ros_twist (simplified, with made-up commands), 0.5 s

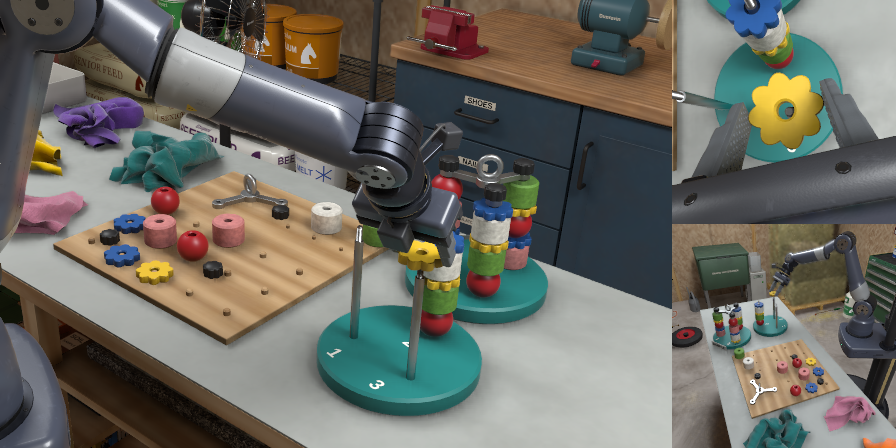R 589 -158 222, 50 33 -80, 55 -83 0, 57. Base. Camera 49 -909 719, 43 78 -45, 88 -47 4

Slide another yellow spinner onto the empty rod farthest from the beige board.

twist: {linear: {x: -0.001, y: 0.000, z: -0.125}, angular: {x: 0.00, y: 0.00, z: 0.00}}
gripper: {position: 0.047}
cmd_vel: {linear: {x: 0.000, y: 0.000}, angular: {z: 0.000}}
